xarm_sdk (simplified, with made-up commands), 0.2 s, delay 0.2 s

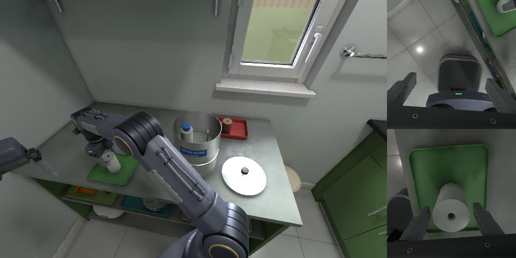R 611 -64 90, -1 0 -100, 62 -78 -1, 68. L 429 122 311, 0 0 -100, 0 -100 0, 110. Base. Head -43 42. Camera 35 -56 652, 55 -50 -67, -68 -74 0
right.set_servo_cartesian([611.0, -63.7, 90.3, -179.7, 0.2, 38.3])
right.set_gripper_position(522)
left.set_servo_cartesian([428.9, 122.2, 311.5, -180.0, 0.1, 0.0])
left.set_gripper_position(850)
base.move(0.0, 0.0, 0.0)
head.move(-42.6, 42.0)

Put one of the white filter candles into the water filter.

right.set_servo_cartesian([610.6, -63.5, 79.9, -180.0, 0.1, 38.3])
left.set_servo_cartesian([428.8, 122.3, 311.5, -180.0, 0.1, 0.0])
base.move(0.1, -0.1, 0.0)
